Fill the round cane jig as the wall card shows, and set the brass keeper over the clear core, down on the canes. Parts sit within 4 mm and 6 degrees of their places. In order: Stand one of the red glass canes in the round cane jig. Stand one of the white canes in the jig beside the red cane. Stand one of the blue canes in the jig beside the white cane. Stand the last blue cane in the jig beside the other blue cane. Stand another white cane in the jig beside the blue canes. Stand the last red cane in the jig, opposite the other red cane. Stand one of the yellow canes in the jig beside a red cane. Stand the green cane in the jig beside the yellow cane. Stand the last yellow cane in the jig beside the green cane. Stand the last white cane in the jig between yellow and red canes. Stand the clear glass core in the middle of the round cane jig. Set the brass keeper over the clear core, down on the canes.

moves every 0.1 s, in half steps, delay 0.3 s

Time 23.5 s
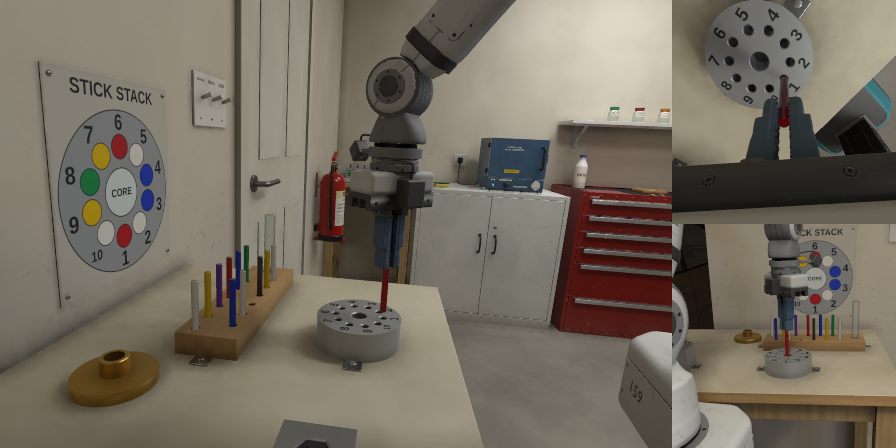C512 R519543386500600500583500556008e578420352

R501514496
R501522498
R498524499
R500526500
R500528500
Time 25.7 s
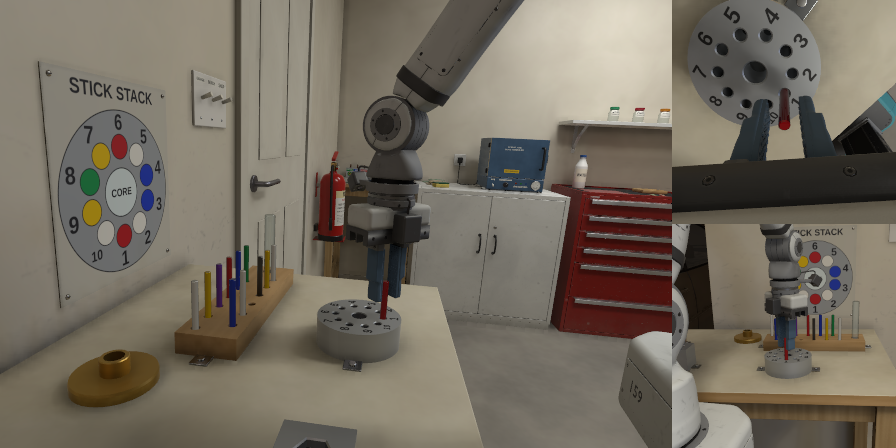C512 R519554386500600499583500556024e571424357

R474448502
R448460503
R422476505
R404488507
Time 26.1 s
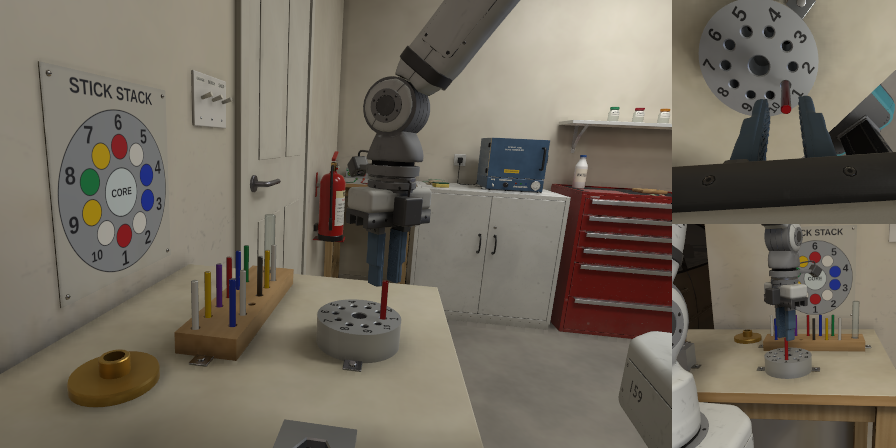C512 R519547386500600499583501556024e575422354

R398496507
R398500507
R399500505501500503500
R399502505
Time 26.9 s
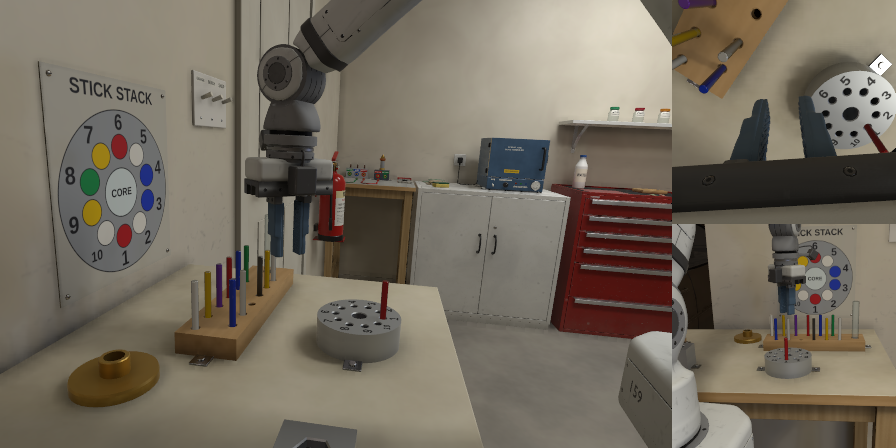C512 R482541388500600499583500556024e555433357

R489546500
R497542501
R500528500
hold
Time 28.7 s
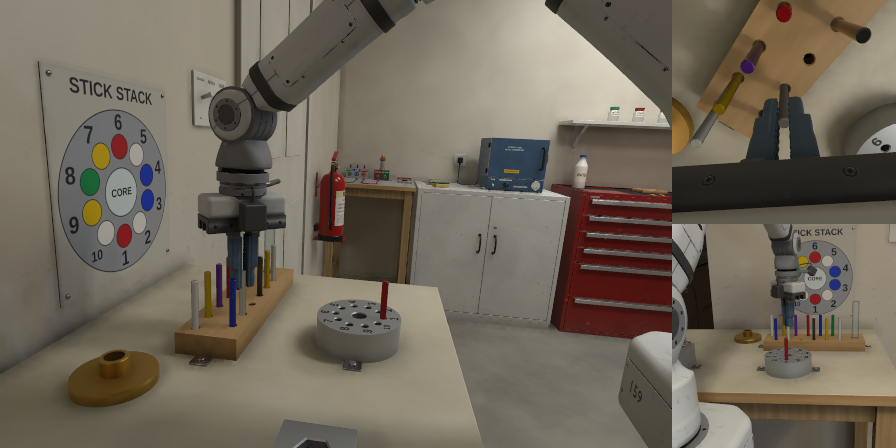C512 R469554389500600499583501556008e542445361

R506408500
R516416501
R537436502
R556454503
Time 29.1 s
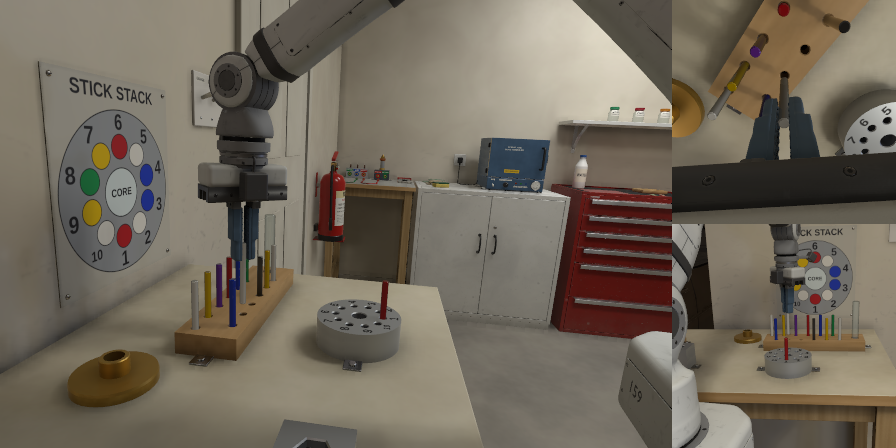C512 R469541389499600499583501556008e547440359

R579472504
R596484504
R609494504501500498500
R613498505
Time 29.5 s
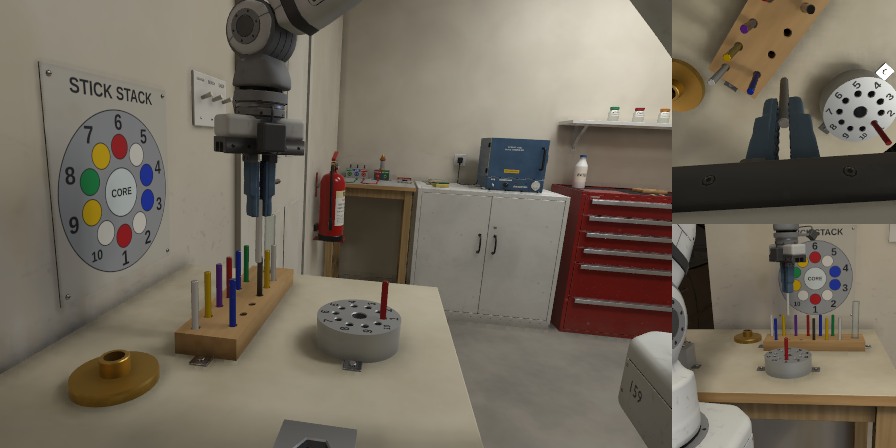C512 R476527390499600499583501556008e556432357

R613500505
R606504505
R590518504
R564536503
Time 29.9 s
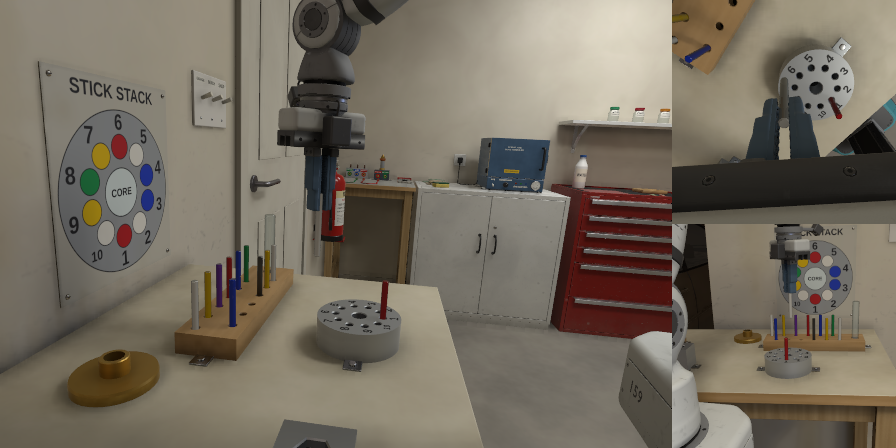C512 R498525390499600500583501556008e572423353

R535558502
R512568502
R502562501
R500546500
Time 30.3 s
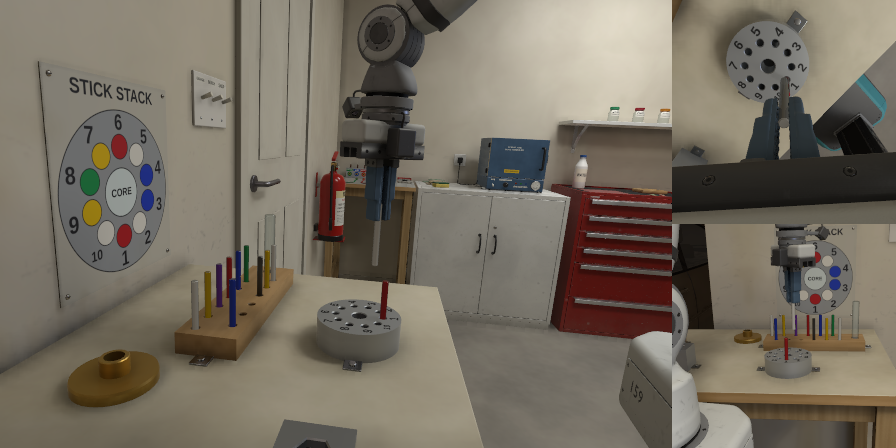C512 R517529391499600500583501556008e583418351

R500524500
hold
hold
hold
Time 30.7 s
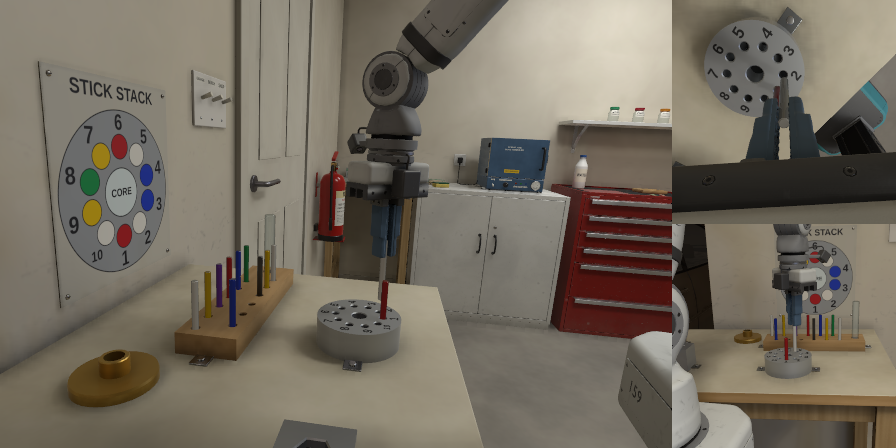C512 R519541391500600500583500556008e578421354

R499508497
R499516497
R501522498
R500524500
R500526500
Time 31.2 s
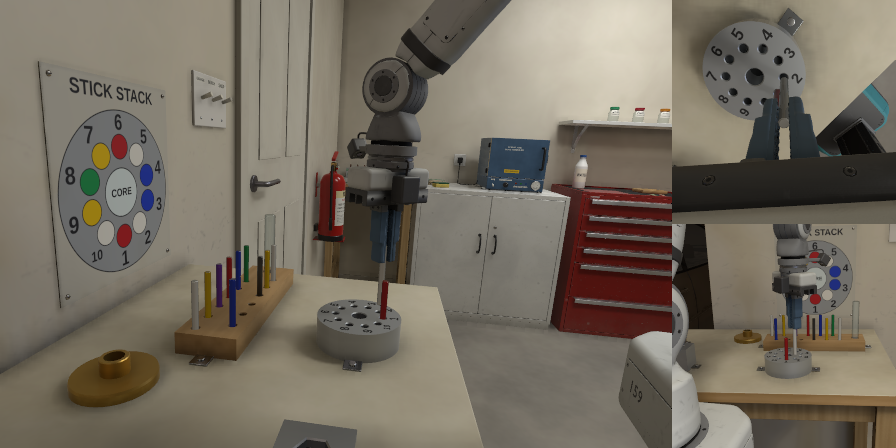C512 R519543391500600500583500556008e577421355

R500528500
R500528500
R500526500
R500518500
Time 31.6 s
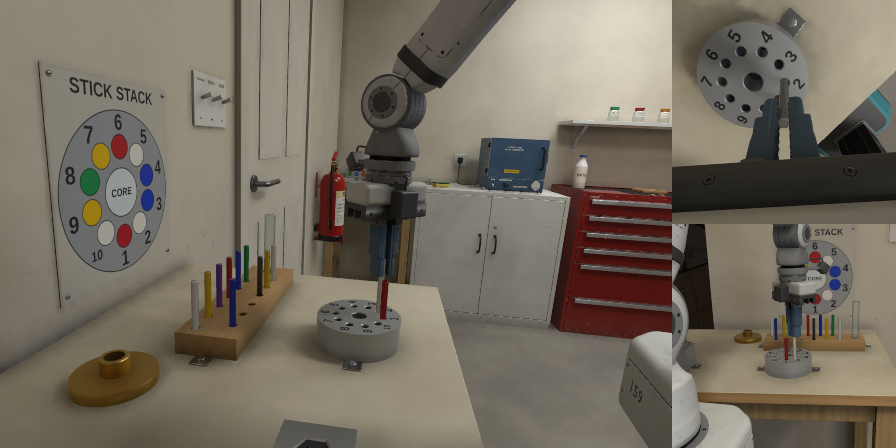C512 R519548391500600500583500556008e574423357

R500510500
hold
hold
hold
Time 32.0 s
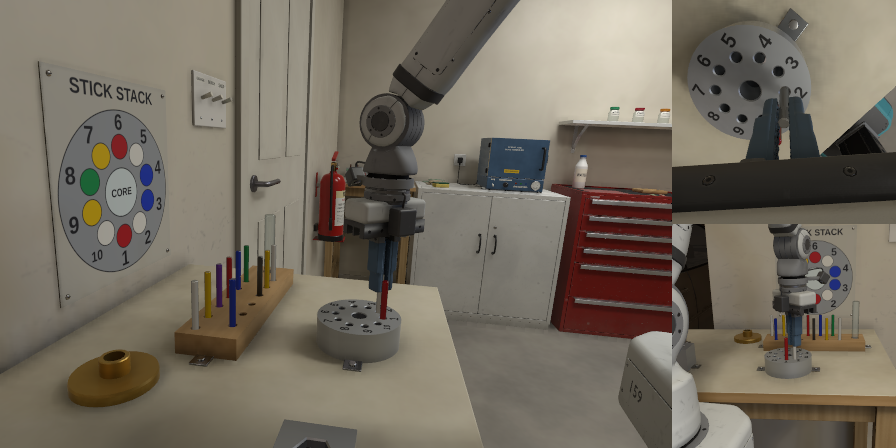C512 R518553391500600500583500556008e571425358

R500500500500500500516
hold
hold
hold
hold
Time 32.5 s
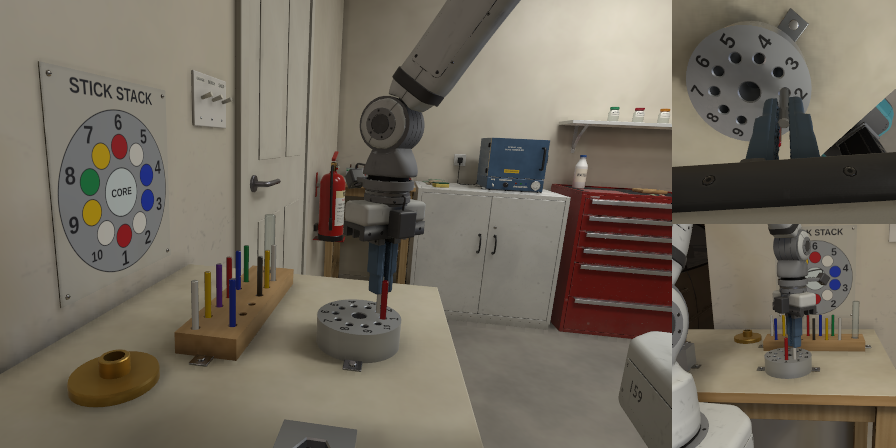C512 R518554391500600500583500556008e570425359

hold
R500492500
R500478500
R496462499500498500500
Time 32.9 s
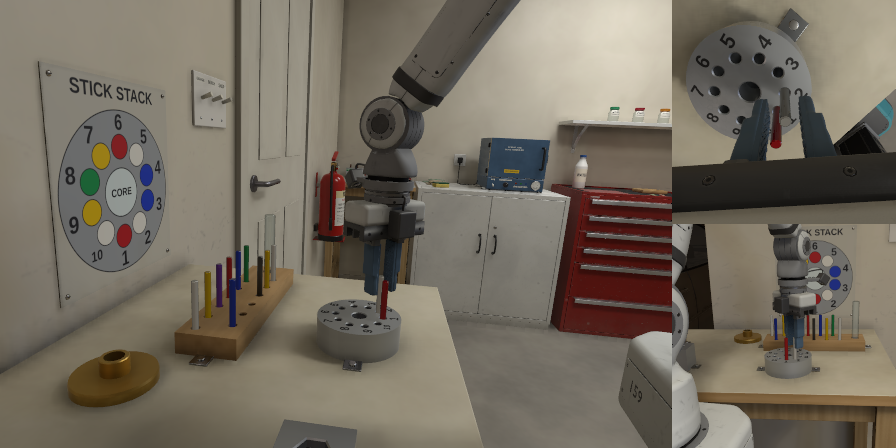C512 R518554391500600500583500556024e570425359

R491450497499496502500
R473452493500492500500
R447462488500490500500
R421478483500488500500
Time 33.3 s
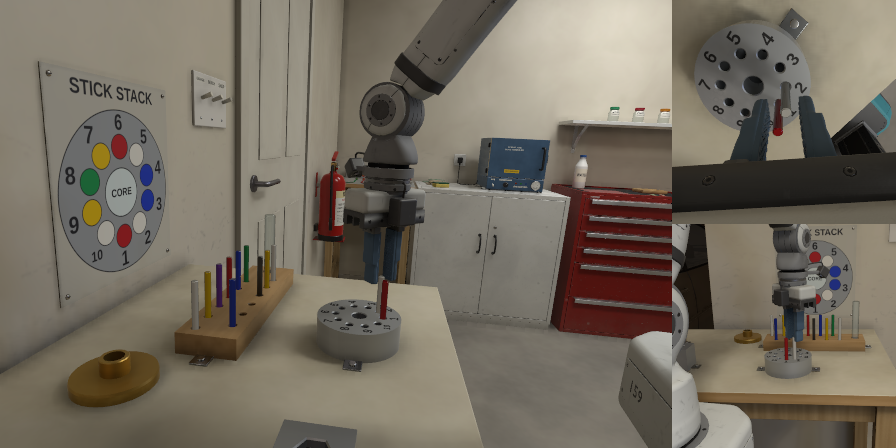C512 R518548391500600500582500557024e573423357

R405490480500486500500
R400496478500486500500
R398498477500486500500
R398500477500486500500
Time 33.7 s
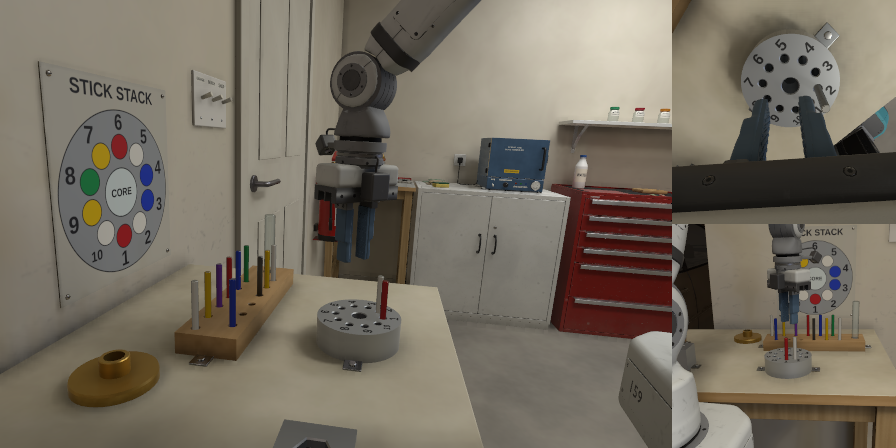C512 R505541388500600500578500563024e571423355

R400500478499486502500
R406506478499486502500
R418518480500486500500
R441532486500486500500
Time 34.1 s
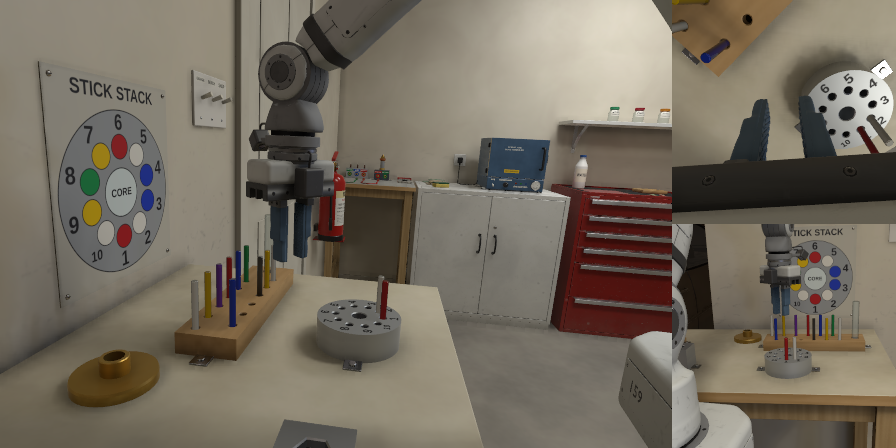C512 R484541383500600500571500571024e558430355

R468546493499486502500
R490548499499488502500
R497540501499492502500
R500528500
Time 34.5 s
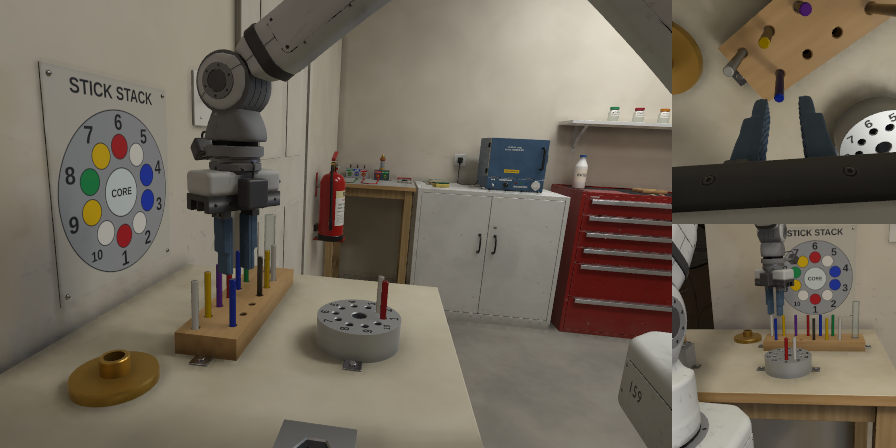C512 R468546380501600500563500578024e546440355

hold
hold
hold
R500500500
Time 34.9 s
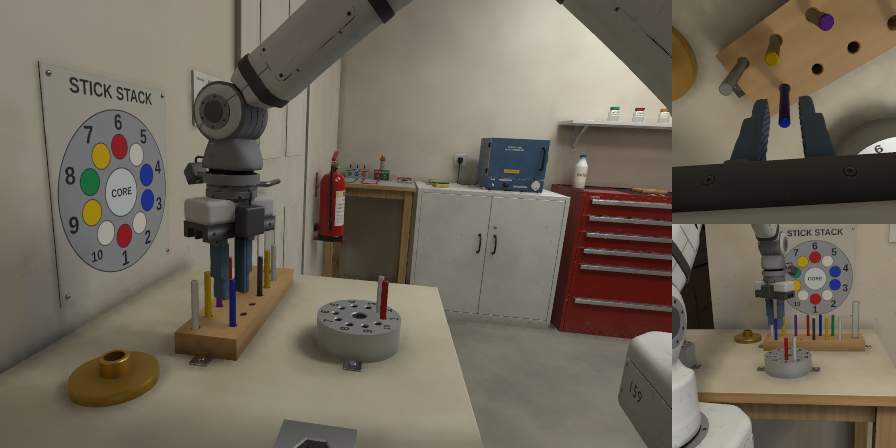C512 R468554380500600499559501581024e542444356

R500500500500500500476
hold
hold
hold
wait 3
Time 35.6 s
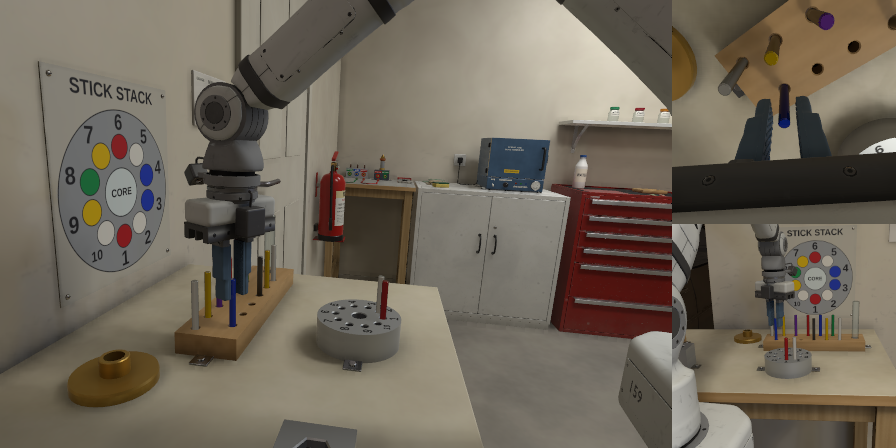C512 R468554380500600499559501581014e542444356

hold
R500490500
R500474500
R500448500
R502420501
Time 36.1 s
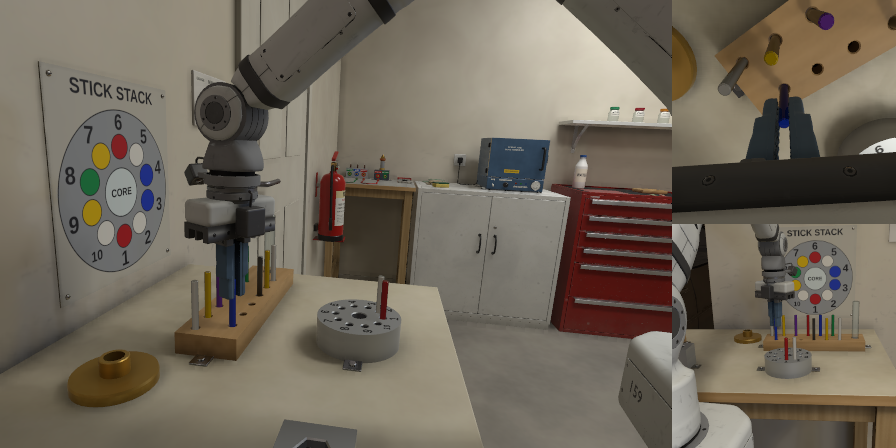C512 R468554380500600499559501581008e542444356

R506408502
R511410504
R525426507501500498500
R544444513
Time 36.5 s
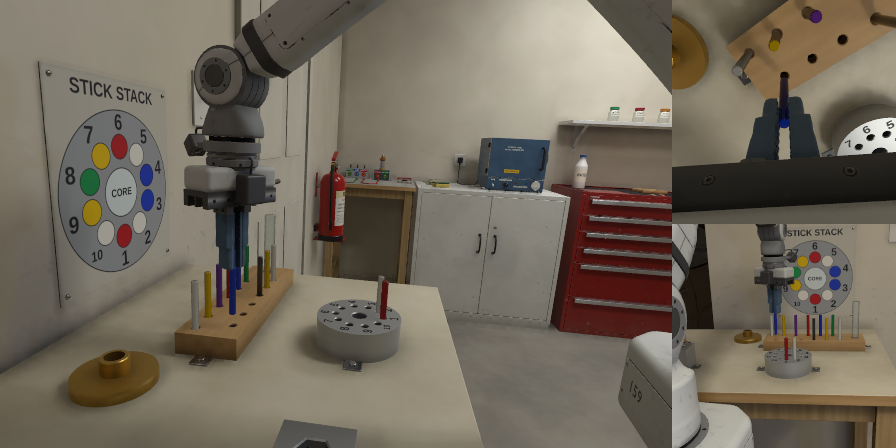C512 R468541380499600499559501581008e545440355

R565462520
R586480528
R599490532
R605496534
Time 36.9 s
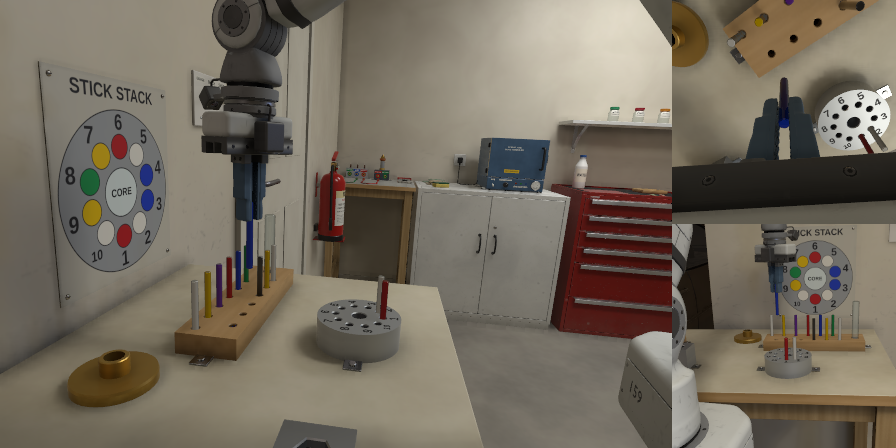C512 R475527382500600500559500581008e554433353

R606498535
R605502534
R593512530
R574528524
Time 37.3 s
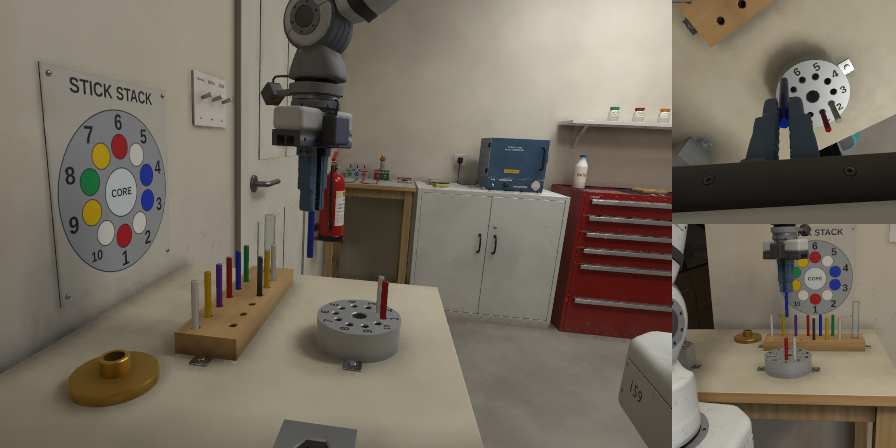C512 R495525389499600499559501581008e569424353

R546548514
R521564507
R504566501
R499554502
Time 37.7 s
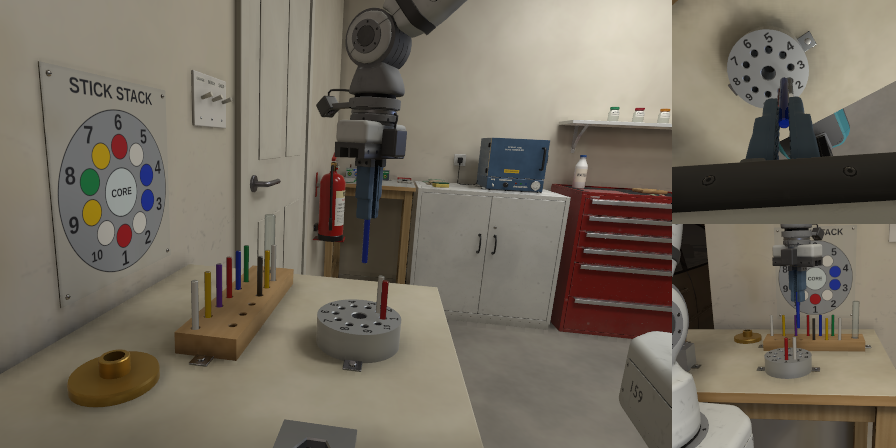C512 R513529394500600500559501581008e580420353

R500534500
R500514500
hold
hold
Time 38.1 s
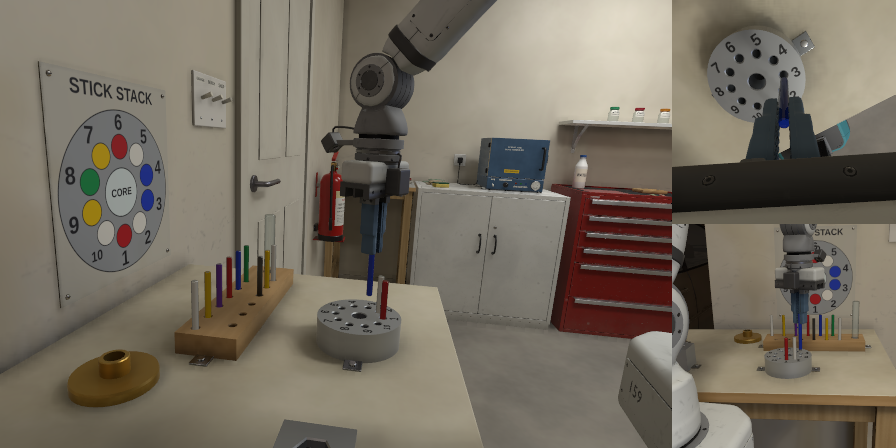C512 R515541395500600500559500581008e575422356

R501508498
R501516498
R500522500
R500524500
R500526500
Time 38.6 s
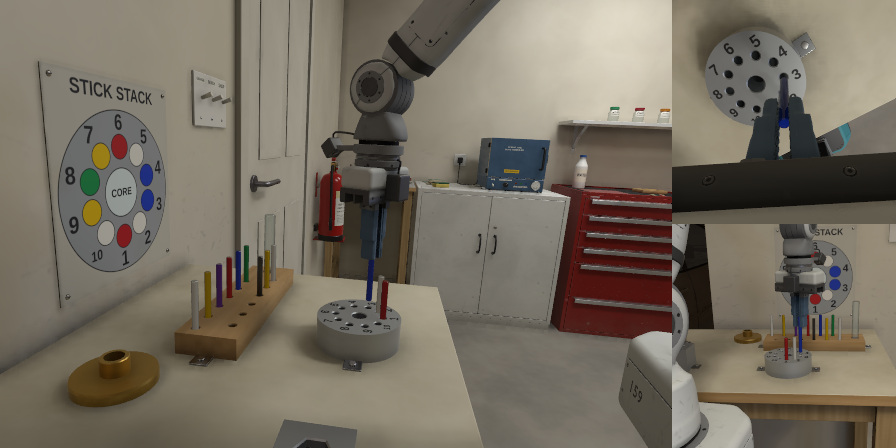C512 R515543395500600500559500581008e574423357

R500528500
R500528500
R500526500
R500518500
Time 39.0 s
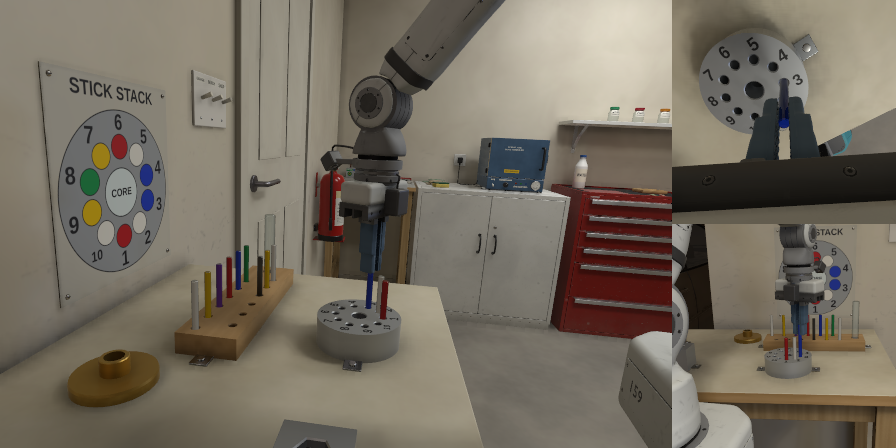C512 R515548395500600500559500581008e571424359

R500510500
hold
hold
hold
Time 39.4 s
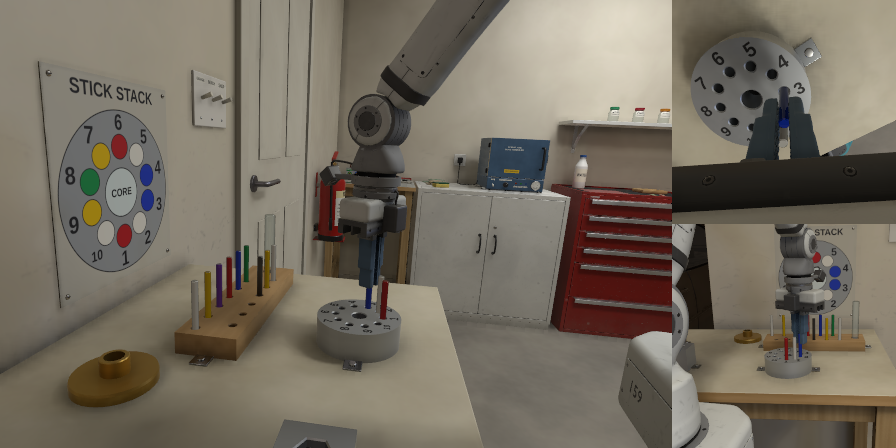C512 R515553395500600500559500581008e568426361

R500500500499500502516
hold
hold
hold
hold
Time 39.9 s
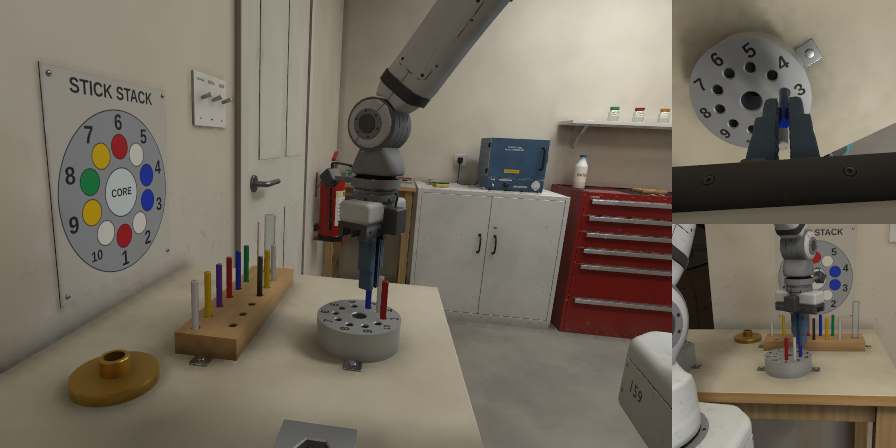C512 R515554395500600500559501581008e568426361

hold
R501490498
R501474498
R497458501500496500500
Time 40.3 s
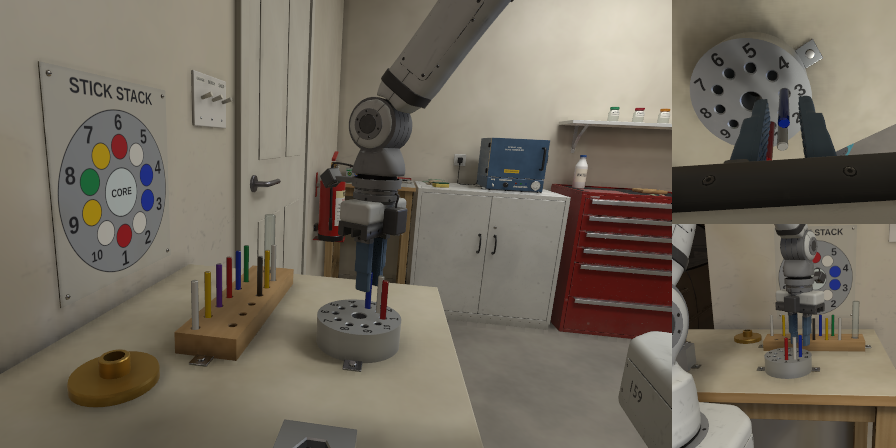C512 R515554395499600499559501581024e568426361

R490446505500492500500
R468450512501488498500
R440464521501486498500
R415480530500484500500
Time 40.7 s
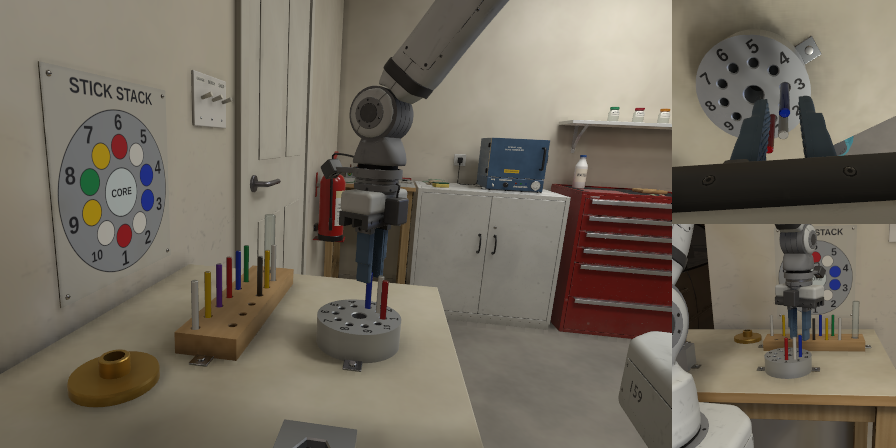C512 R515549395499600499558501581024e571425359

R401492535500482500500
R398496537500480500500
R396500538500480500500
R396500538500480500500
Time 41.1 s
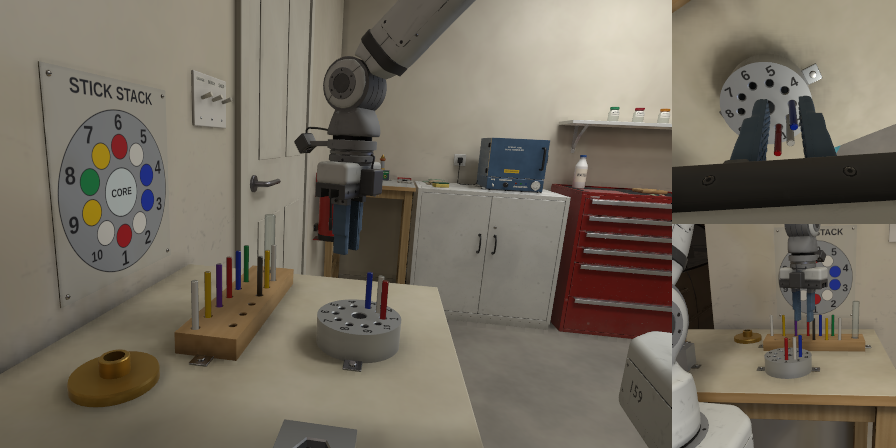C512 R503541399500600500550500587024e567427360

R396500536499480502500
R402506534501480503500
R413516531502480501500
R435532524500482500500
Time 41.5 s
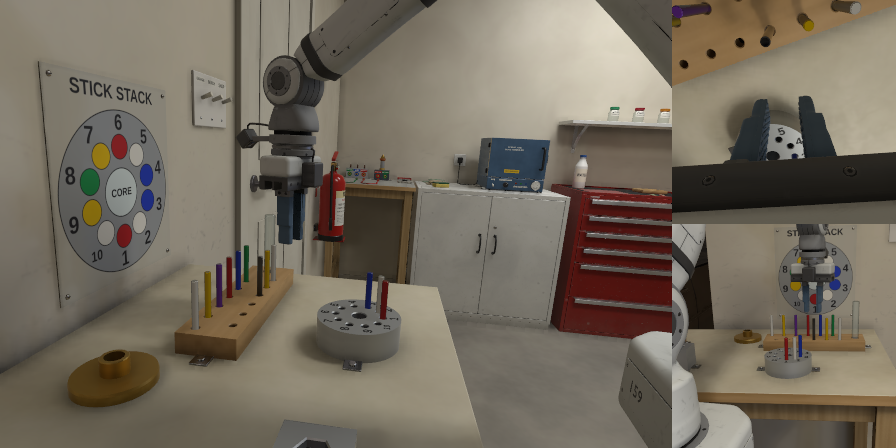C512 R481541407501600499537500593024e552438367

R463546515499482502500
R487550506501486503500
R497544501501490503500
R501532498500494500500
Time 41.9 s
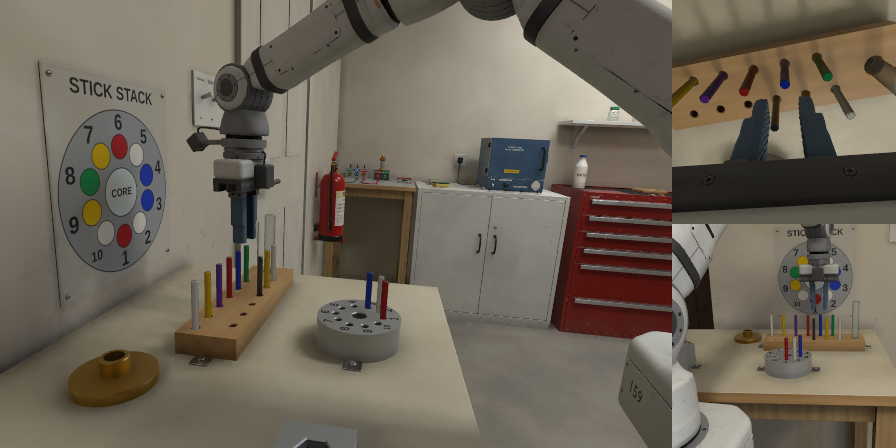C512 R463544414501600499523500597024e539453372

hold
hold
R500498500
hold
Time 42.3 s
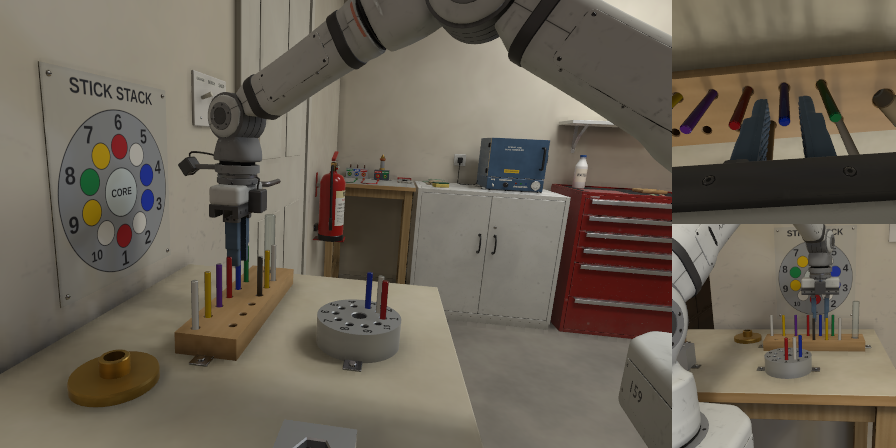C512 R461554414500600499515501599024e536458374

R500500500500500500476
hold
hold
hold
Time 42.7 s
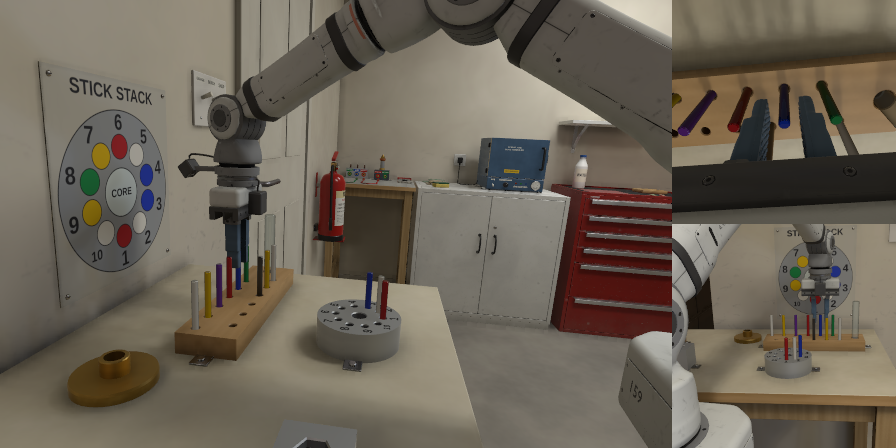C512 R461554414500600499515501599024e536458374

hold
hold
R500492500
R500476500
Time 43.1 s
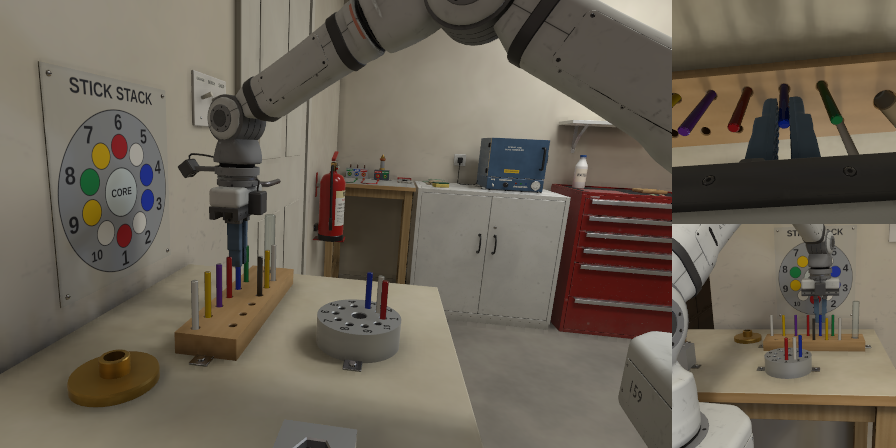C512 R461554414500600499515500599008e536458374

R500454500
R502430501
R504416499
R507414498
